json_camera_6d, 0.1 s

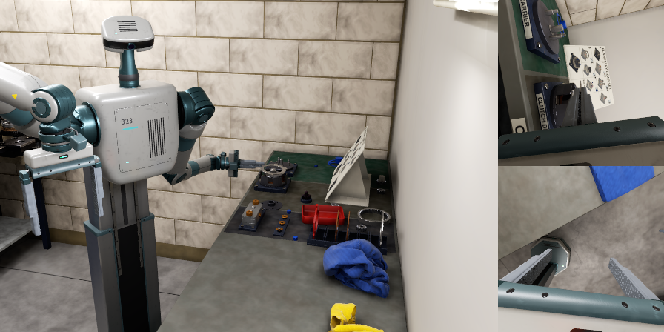R -398 117 1035, -1 94 34, -75 22 -62, 128. L 65 -6 2324, 100 4 3, 5 -93 -38, 3. Base. Camera 880, 1 -94 -34
{"right": {"position": [-0.398, 0.117, 1.035], "rotation": [0.656, 0.262, -0.708, -0.755, 0.221, -0.618], "gripper": 0.128}, "left": {"position": [0.065, -0.006, 2.324], "rotation": [-0.016, -0.377, 0.926, 0.048, -0.925, -0.376], "gripper": 0.003}, "base": [0.000, 0.000, 0.000]}

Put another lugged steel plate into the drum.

{"right": {"position": [-0.398, 0.117, 1.035], "rotation": [0.656, 0.264, -0.707, -0.755, 0.221, -0.618], "gripper": 0.128}, "left": {"position": [0.064, -0.004, 2.325], "rotation": [-0.017, -0.379, 0.925, 0.050, -0.924, -0.378], "gripper": 0.000}, "base": [0.000, 0.000, 0.000]}
